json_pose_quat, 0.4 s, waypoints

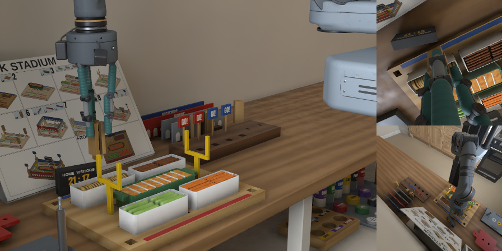R 598 302 143, -1 0 -100, 29 -96 0, 30. Base. Camera -331 960 456, 68 -68 -27, -71 -71 0
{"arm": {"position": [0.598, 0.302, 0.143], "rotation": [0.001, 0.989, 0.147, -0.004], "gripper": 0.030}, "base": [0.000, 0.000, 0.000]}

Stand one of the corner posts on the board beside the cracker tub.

{"arm": {"position": [0.568, 0.413, 0.133], "rotation": [-0.001, 0.991, 0.133, -0.001], "gripper": 0.025}}
